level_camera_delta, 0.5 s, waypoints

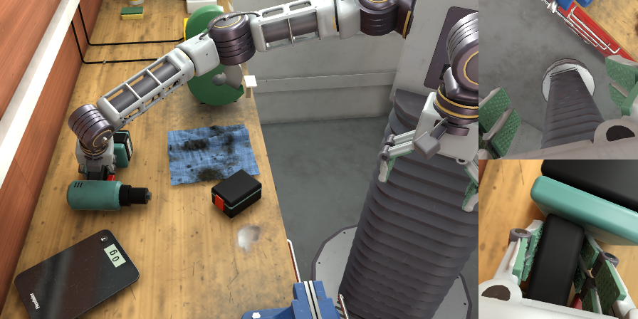R -371 774 811, -23 90 37, 97 19 13, 48. L 291 479 463, 0 100 0, -87 0 49, 112. Camera 807, 0 67 74, 100 0 0

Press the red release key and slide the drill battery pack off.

R500498501500500500516 L500500500500500500500
